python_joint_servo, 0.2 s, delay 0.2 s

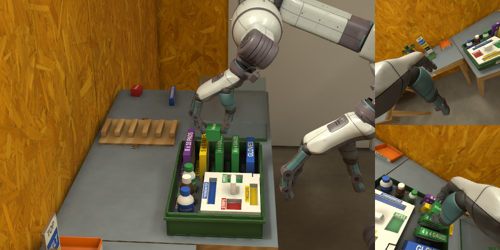R joints 147 27 -97 111 71 -90 97, 723 31 183, -1 -1 -100, 97 -23 -1, 35, tips 21 30 153, 30 85 154, 5 86 154. L joints 137 97 -69 124 90 -84 27, 544 500 273, 0 0 -100, -100 0 0, 119, tips 21 14 152, 30 -130 154, 6 -130 154. Torso joints 274. Base. Camera 848 1505 913, -3 -90 -44, -100 5 -2
right.servo_j([2.560, 0.468, -1.695, 1.944, 1.242, -1.576, 1.695])
right.gripper.move(0.035)
right.move_thumb(0.021, 0.030, 0.153)
right.move_index(0.030, 0.085, 0.154)
right.move_middle(0.005, 0.086, 0.154)
left.servo_j([2.392, 1.690, -1.206, 2.157, 1.563, -1.464, 0.477])
left.gripper.move(0.119)
left.move_thumb(0.021, 0.014, 0.152)
left.move_index(0.030, -0.130, 0.154)
left.move_middle(0.006, -0.130, 0.154)
torso.move(0.274)
base.move(0.000, 0.000, 0.000)

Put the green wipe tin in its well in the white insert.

right.servo_j([2.539, 0.325, -1.689, 1.940, 1.238, -1.576, 1.771])
right.gripper.move(0.020)
right.move_thumb(0.022, 0.046, 0.149)
right.move_index(0.030, 0.075, 0.152)
right.move_middle(0.006, 0.080, 0.153)
left.servo_j([2.393, 1.690, -1.206, 2.158, 1.564, -1.465, 0.478])
